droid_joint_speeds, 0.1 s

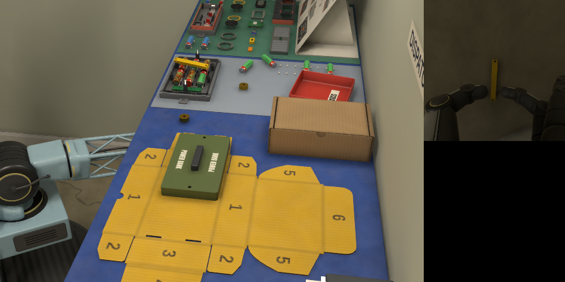R joints 3 90 6 45 -9 45 -17, 916 -1 44, 0 0 -100, 94 35 0, 22, tips 0 -24 158, 30 123 158, 0 22 160, -30 125 157. Torso joints 21. Base. Camera 45 -1348 1610, 34 75 -57, 91 -41 0

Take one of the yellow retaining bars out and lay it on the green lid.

[-0.01, 0.21, 0.00, -0.25, 0.00, 0.04, -0.02, 0.86, 0.000, 0.000, 0.000, 0.000, 0.000, 0.000, 0.000, 0.000, 0.000, 0.000, 0.000, 0.000, 0.001, -0.004, 0.000, 0.00]
